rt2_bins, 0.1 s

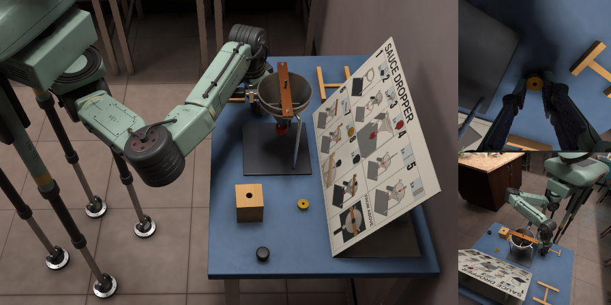R 592 250 905, 10 15 -98, -83 55 0, 23. Base. Camera 934 -579 1859, -29 54 -79, 90 44 -3

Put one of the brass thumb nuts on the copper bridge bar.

0 128 128 138 128 128 132 217 128 128 128
